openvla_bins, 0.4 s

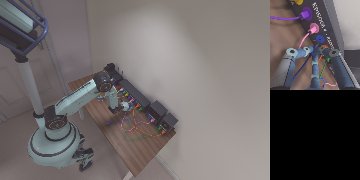R -43 155 1270, 55 -2 83, 83 12 -55, 6, tips 0 -14 145, 5 2 143, -11 8 146. Base. Camera 1889, 18 -67 -72

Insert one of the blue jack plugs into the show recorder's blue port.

129 129 130 132 129 131 0 128 128 127 128 128 128 128 128 128 128 128 128
